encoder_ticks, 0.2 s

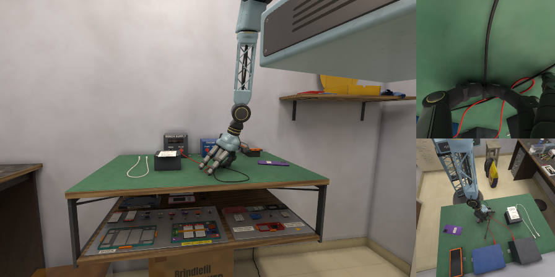R joints 1 62 -1 109 -67 -14 -47, 706 26 826, 26 19 -95, -41 91 7, 4, tips 0 -17 157, 30 118 163, 0 10 160, -30 110 169. Torso joints 696. Camera -81 423 1076, 92 -38 -12, -38 -92 1
2064,2748,2032,3292,1288,1889,1508,4,0,-17,157,30,118,163,0,10,160,-30,110,169,696

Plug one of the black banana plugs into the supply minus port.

2064,2735,2033,3300,1288,1893,1509,1,0,-9,154,30,109,169,0,-2,153,-30,108,170,695
